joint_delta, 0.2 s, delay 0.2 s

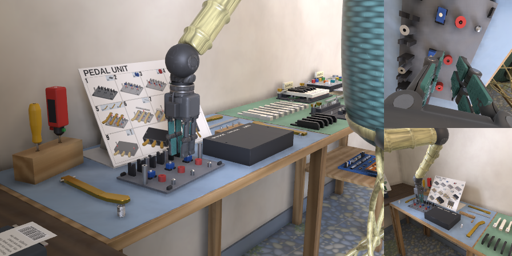R joints 104 20 43 109 -91 -46 -10, 638 -34 74, 1 0 -100, -100 -7 -1, 26. Torso joints 804. Camera -124 826 432, 62 -74 -26, -76 -65 0

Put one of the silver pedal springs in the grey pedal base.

R537585466542496501442503
